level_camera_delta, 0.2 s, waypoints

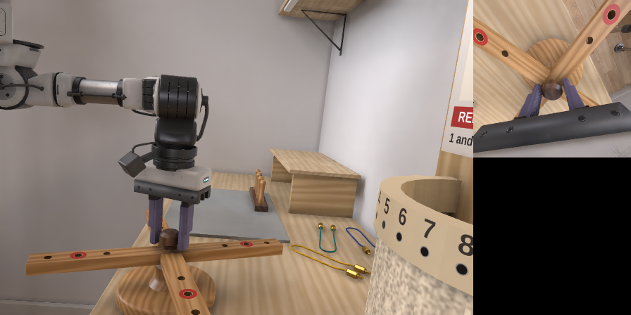R -88 229 540, 0 100 1, -94 0 33, 40. Base. Camera 331, 1 16 99, 100 -9 0

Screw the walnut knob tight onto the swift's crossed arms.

R500500500499441499500
